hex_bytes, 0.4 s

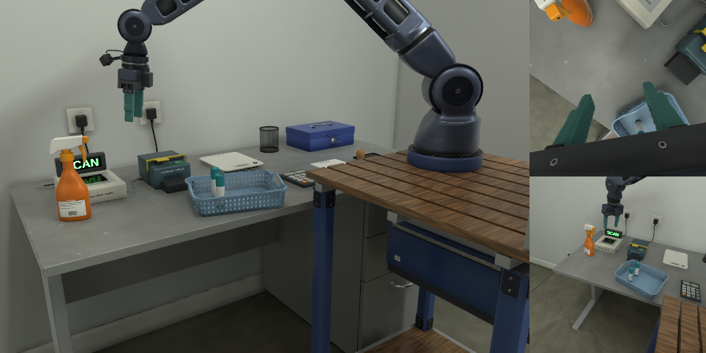R -348 195 1214, -11 99 1, 7 0 100, 60. Camera 464, 0 29 96, 100 1 0

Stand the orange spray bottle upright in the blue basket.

C4463D8978568905F373E
